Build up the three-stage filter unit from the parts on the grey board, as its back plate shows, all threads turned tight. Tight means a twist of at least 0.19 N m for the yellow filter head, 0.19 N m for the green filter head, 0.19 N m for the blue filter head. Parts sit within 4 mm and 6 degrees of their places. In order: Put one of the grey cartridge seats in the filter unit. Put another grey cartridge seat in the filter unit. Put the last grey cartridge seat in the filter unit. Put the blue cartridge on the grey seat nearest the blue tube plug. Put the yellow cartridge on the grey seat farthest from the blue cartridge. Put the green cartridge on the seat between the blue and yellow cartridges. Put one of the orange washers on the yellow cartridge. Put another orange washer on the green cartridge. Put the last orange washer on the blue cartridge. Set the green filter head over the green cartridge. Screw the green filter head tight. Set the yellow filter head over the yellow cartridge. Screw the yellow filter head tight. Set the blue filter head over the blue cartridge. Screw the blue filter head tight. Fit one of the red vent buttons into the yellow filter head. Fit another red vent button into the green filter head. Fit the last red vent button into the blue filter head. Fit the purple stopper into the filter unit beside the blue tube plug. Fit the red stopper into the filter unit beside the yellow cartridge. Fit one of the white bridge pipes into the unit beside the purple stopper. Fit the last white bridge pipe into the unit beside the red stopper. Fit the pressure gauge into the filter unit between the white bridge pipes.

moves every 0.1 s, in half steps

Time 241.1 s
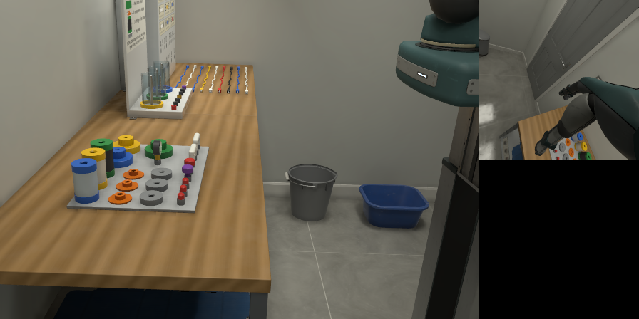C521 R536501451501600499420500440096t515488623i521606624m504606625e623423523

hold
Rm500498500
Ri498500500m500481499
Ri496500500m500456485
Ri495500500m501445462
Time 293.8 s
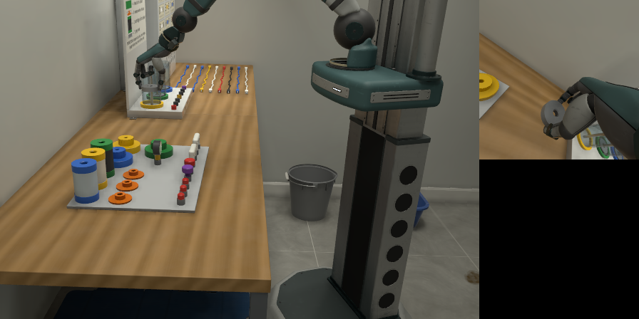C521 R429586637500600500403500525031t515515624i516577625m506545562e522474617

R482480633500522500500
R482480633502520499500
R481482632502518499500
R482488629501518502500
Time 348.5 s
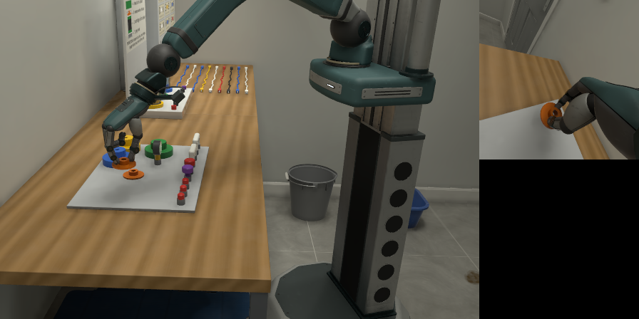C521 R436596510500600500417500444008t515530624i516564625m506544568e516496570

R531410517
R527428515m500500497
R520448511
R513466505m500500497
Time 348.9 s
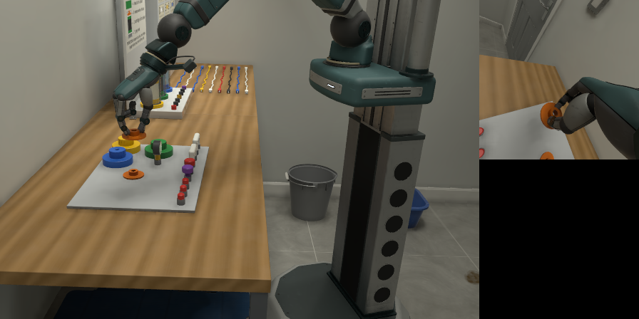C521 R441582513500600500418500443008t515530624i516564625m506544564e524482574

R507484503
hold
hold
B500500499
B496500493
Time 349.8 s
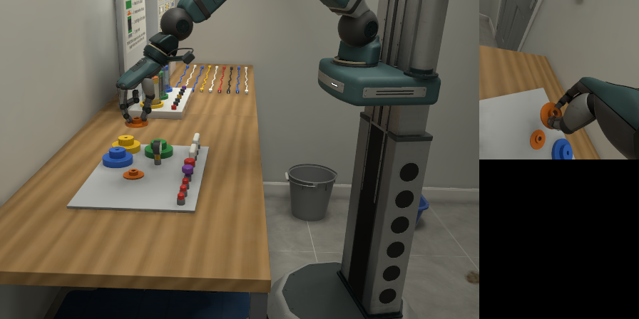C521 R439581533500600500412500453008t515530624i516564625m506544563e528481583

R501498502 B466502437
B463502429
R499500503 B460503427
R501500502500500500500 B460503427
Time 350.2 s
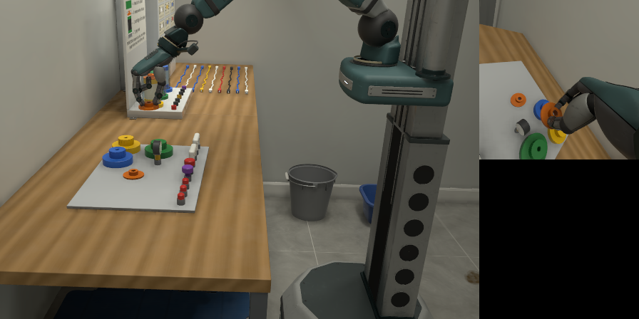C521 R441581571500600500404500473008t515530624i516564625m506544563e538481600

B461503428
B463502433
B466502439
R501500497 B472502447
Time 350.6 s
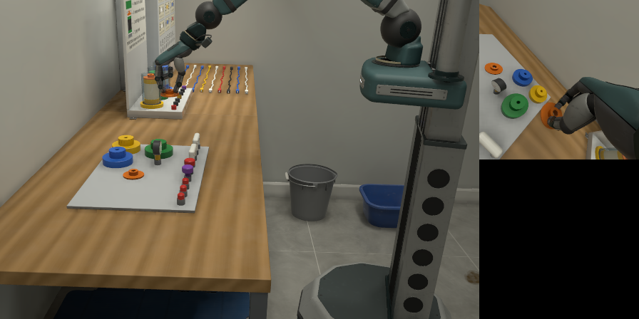C521 R451580605500600500400500493008t515530624i516564625m506544563e552481614

B477501457
R497502499 B484501471
B491501483
R499500498 B499500491
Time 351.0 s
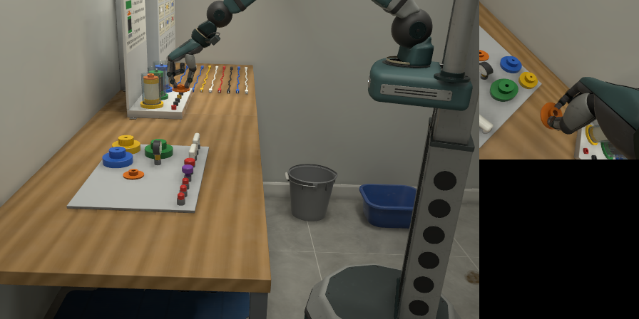C521 R457580617500600500400500501008t515530624i516564625m506544563e560481620

B510500487
B524500473
B537499456
R495504506 B548498442
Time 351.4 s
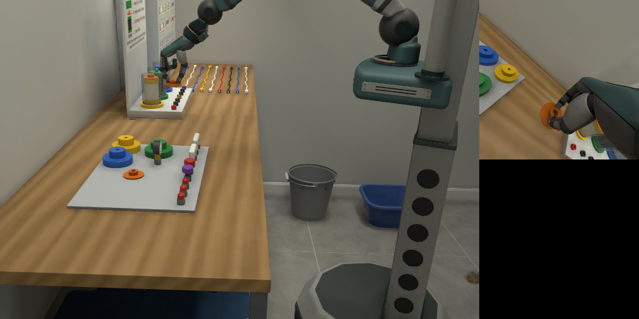C521 R446581639500600500401500510008t515530624i516564625m506544563e552481629

B555497434
R499500503 B559496430
B560496429
B558496433
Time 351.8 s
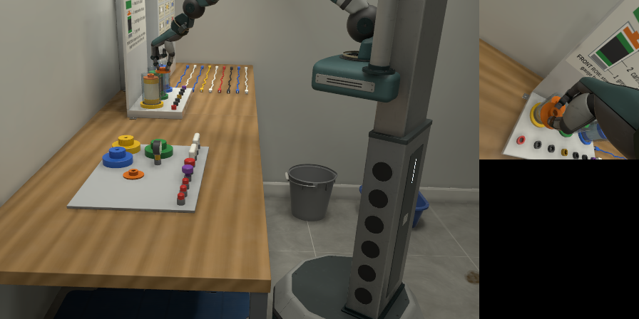C521 R432581691500600500405500531008t515530624i516564625m506544563e534481658

B552497441
B542498452
B530499465
R502496496 B517499480
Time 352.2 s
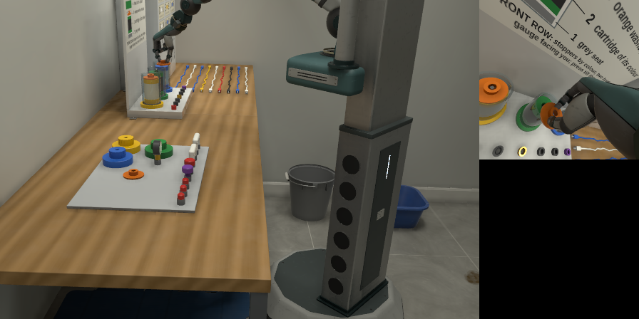C521 R429581725501600500410501543008t515530624i516564625m506544563e524481682

hold
R501498494
R502498496
hold
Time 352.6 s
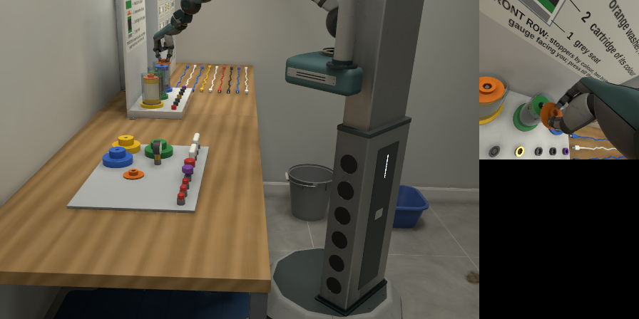C521 R429581725500600500410500544008t515530624i516564625m506544563e524481683

hold
hold
hold
R485504496500498500500
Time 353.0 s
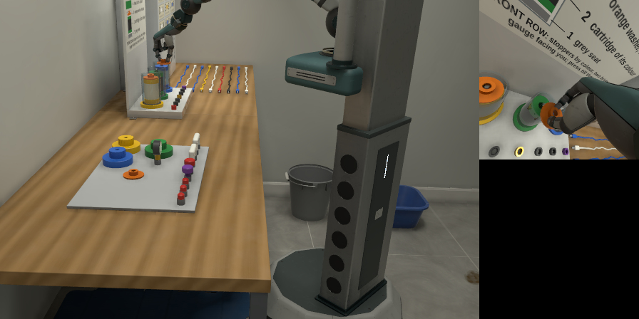C521 R429581725500600500410500543008t515530624i516564625m506544563e524481683

R470512492
R466520489498498501500
R472524490
R485524493
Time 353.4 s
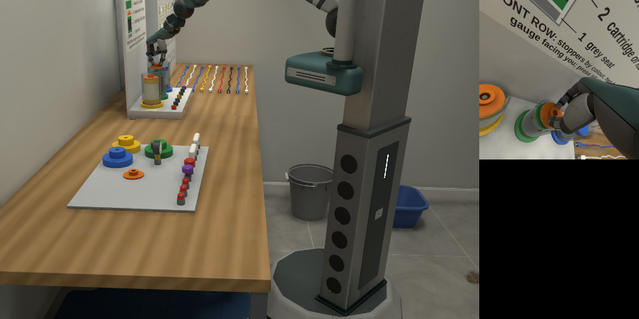C521 R422585723500600499409500542008t515530624i516564625m506544563e519486683

R496520498t501508498i501492498m500501500
R500512500t500503499i500497499m500501500
R500504500t500499500i500501500m500499500
Rt500497500i500503500m500499500
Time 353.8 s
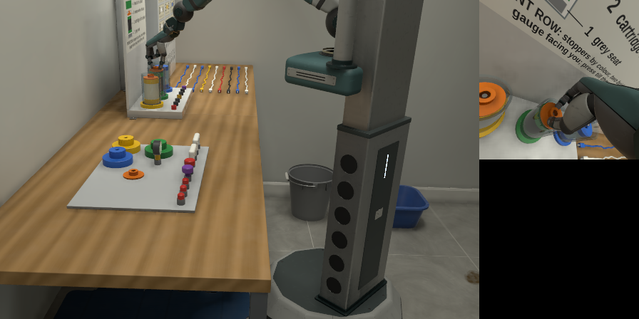C521 R422587723500600499409500542010t515529624i515565625m506544563e518488684

Rt500496500i500503500
Rt500497500
Rt500497500m500500503
Ri500501500m500499506
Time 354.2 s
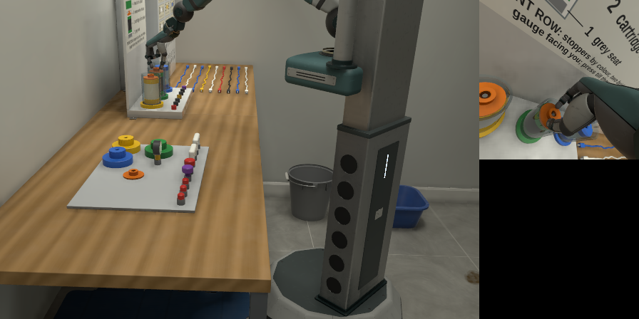C521 R422587723500600499409500542015t515525624i515568625m506544564e518488684

Ri500502500m500501507
Rm500500504
Rm500500502
Rm500500502
Rm500500502
R500496500m500500502
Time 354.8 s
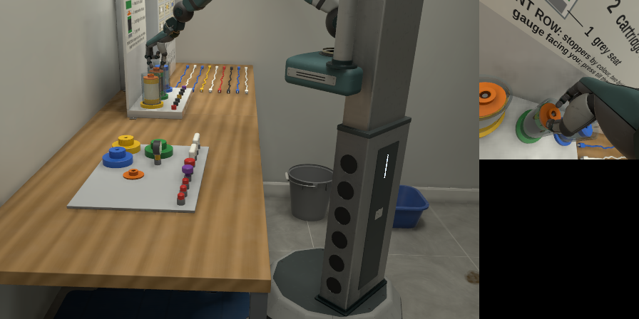C521 R422587723500600499409500542017t515525624i515570625m506544571e518488684

R500478500m500500502
R501462494500498500500m500500502
R504462473500496500500m500500502
R503472447500492500500m500500502
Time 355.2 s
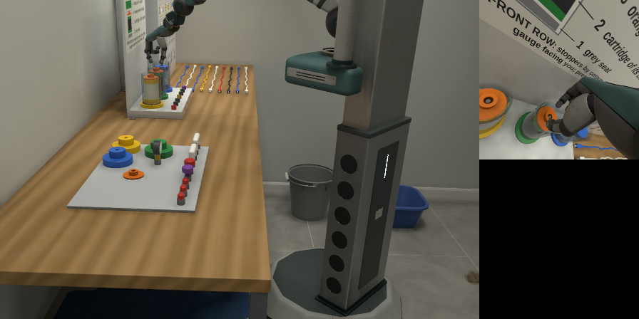C521 R422581720500600499409500541017t515525624i515570625m506543573e520484682

R503486416500486500500
R506502389500482500500
R508506373500480500500
R508504366500478500500t500497500i500502500
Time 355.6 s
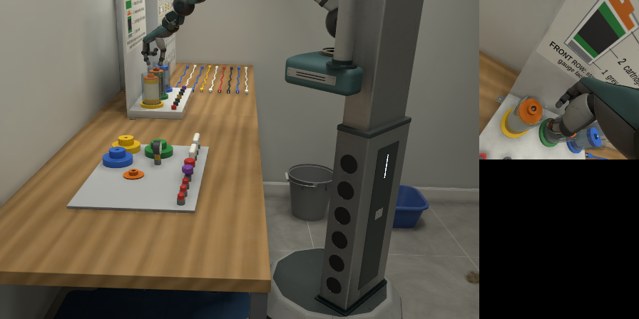C521 R423580698499600500404499529017t515525624i515570625m506543574e522478672

R508504366500478500500
R508508366499478498500
R507514365499476498500
R507516365500476500500
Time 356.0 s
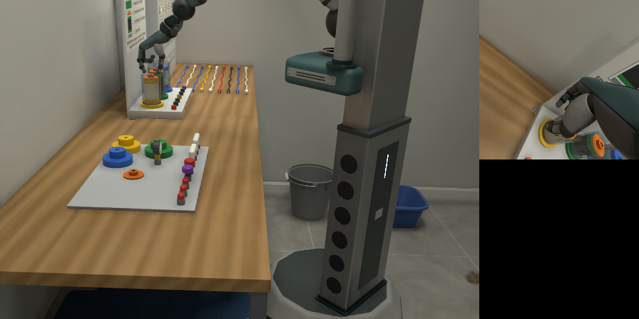C521 R425582670500600500401500512020t515522624i515572625m506543574e523475662

R507518365500476500500
R508518366499476498500
R508520366499478498500
R508520366498476501500
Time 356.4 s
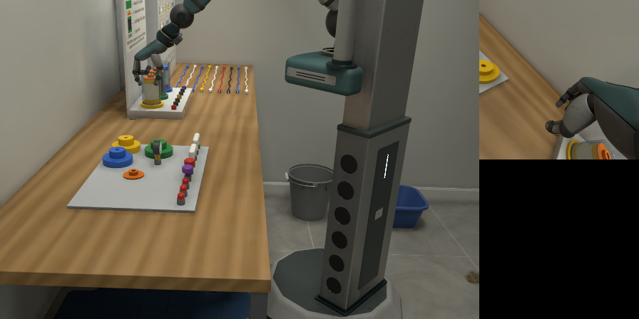C521 R427586641500600500400500494021t515522624i515572625m506543574e522476650

R509520365498476501500
R509520365500476500500
R509520365500476500500
R509520365500478500500
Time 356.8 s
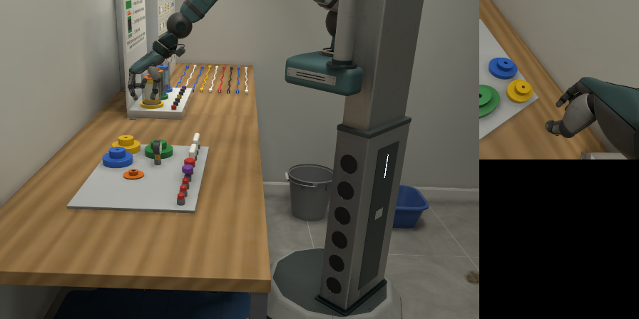C521 R428591612500600501403500475021t515522624i515572625m506543574e520480639

R509520368498478501500
R509520368498478501500
R510520367500480500500
R510520367499480498500
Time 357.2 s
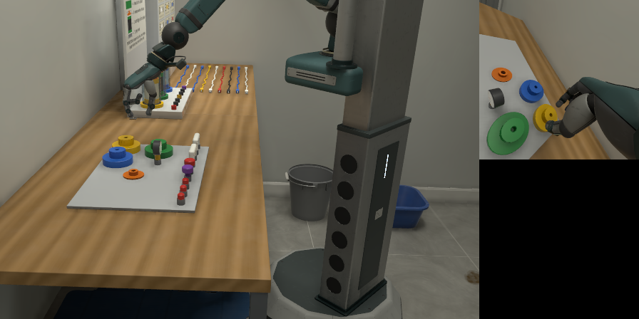C521 R430595584500600501408500460021t515522624i515572625m506543574e518487626

R510520370498480501500
R511522374498482501500
R509534389498486501500
R507546408498488501500
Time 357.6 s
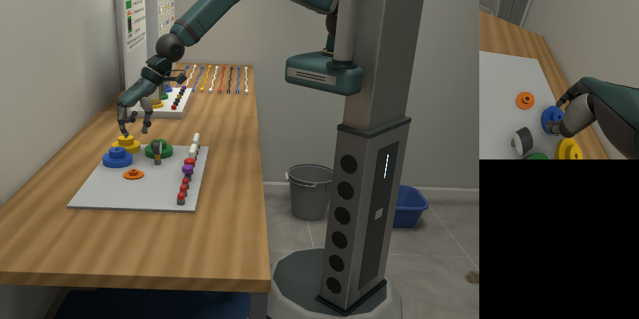C521 R432601557500600500415501448021t515522624i515572625m506543574e517500614

R505554426498490501500
R504552442500492500500
R504542461498494501500
R503530476
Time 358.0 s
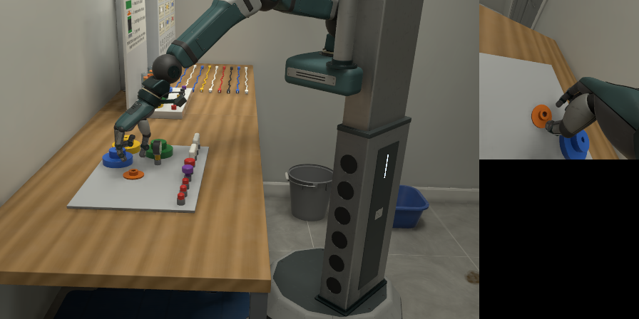C521 R433612544500600501418501443021t515522624i515572625m506543574e516513607

R502514489
hold
hold
hold
R498516501
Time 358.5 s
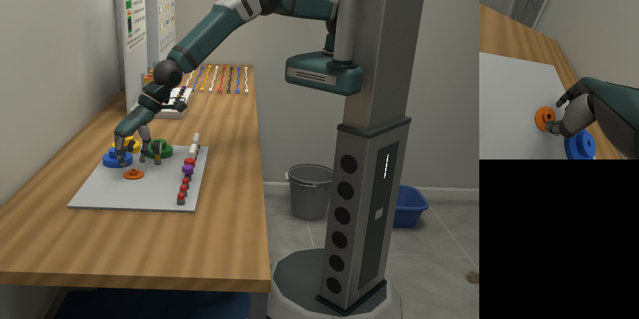C521 R433614543500600500418500442021t515522624i515572625m506543574e516515606

R498530501t500504500i500496500
R498532501
R500522500i500496500
R500512500t500503500i500496500
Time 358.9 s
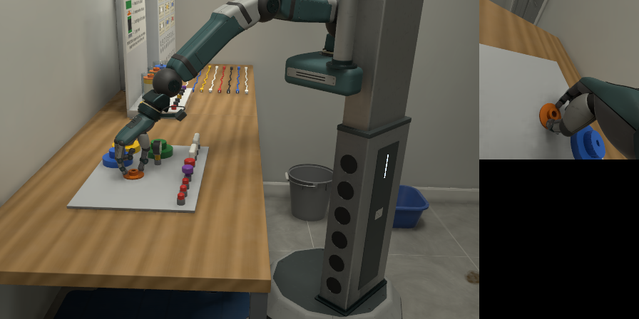C521 R432620543500600500418500442015t515525624i516568625m506543574e515520606

R500504500t500503500i500496500
Ri500496500
Rt500498500i500496500
Ri500496500
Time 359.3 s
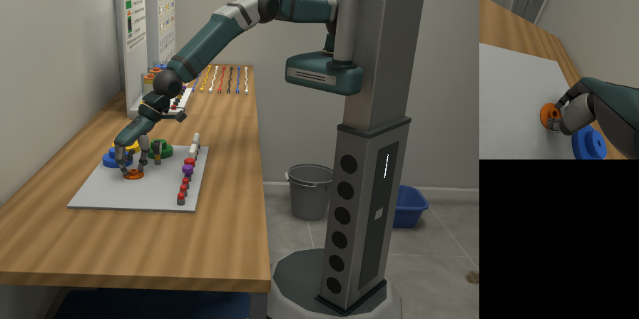C521 R432620542500600500418500442012t515526624i516565625m506543574e515521606

Ri500495500
Ri500496500
Ri500495500
Rt500504500i500498499
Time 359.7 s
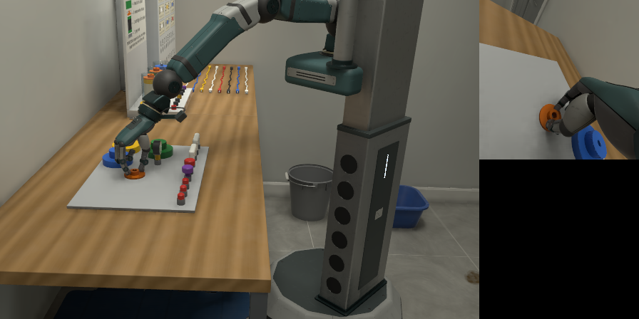C521 R432620542500600500418499442013t515524624i516560626m506543574e515521606

Rt501509499i501494498m500500498
Rt501514497i502490496m500500497
Ri502489496m500500497
Rt501514497i502488496m500500497
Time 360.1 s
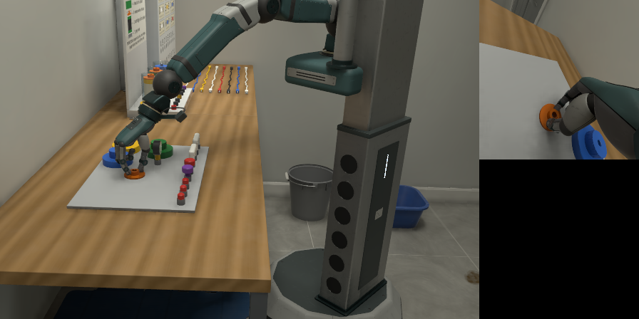C521 R432620543500600500418500442010t515526624i516559625m506544571e515521606

Rm500500497
Rm500500497
R500498500m500500497
R500480500502500499500
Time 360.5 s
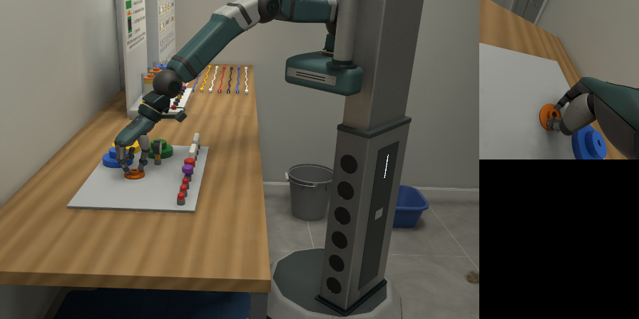C521 R433620543500600500418500442010t515527624i516560625m507544568e515520606

R499458503m500500497
R500438517
R499434537500504500500i502487496m500500497
R497450570500510500500
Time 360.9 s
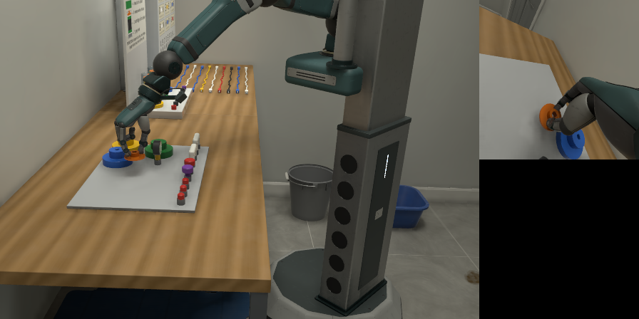C521 R432607548500600500417500444010t515527624i516560625m507544565e516510608

R494470601500514500500
R494476618500516500500m500501498
R494474625502518499500
R493474628502520499500
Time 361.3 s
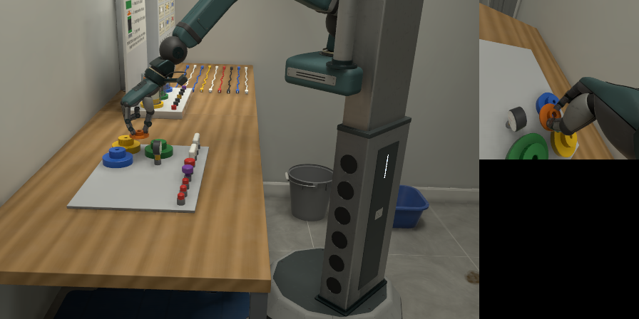C521 R431602574500600500411500455010t515527624i516560625m507545563e516495619

R493474631502520499500
R491472632502520499500
R493472631500520500500
R493472631500522500500
